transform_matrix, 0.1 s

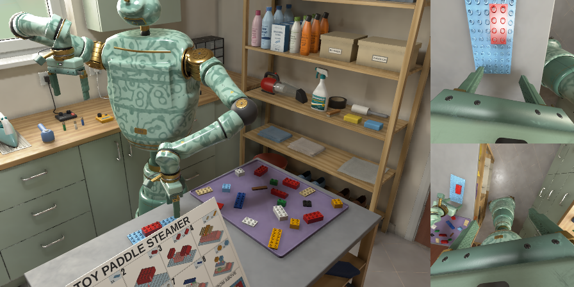R 403 -84 446, 0 0 -100, 0 -100 0, 110. L 402 267 63, 1 0 -100, -72 -69 -1, 78. Base. Camera 1313 772 838, -83 -31 -45, -35 94 -1
right matrix: 1.000 0.000 -0.004 0.403 0.000 -1.000 -0.001 -0.084 -0.004 0.001 -1.000 0.446; gripper: 0.110
left matrix: 0.689 -0.724 0.005 0.402 -0.724 -0.689 0.004 0.267 0.001 -0.007 -1.000 0.063; gripper: 0.078
base: 0.000 0.000 0.000

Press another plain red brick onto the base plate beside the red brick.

right matrix: 1.000 0.000 -0.003 0.403 0.000 -1.000 -0.001 -0.084 -0.003 0.001 -1.000 0.446
left matrix: 0.568 -0.823 -0.003 0.342 -0.823 -0.568 0.001 0.299 -0.002 0.002 -1.000 0.062
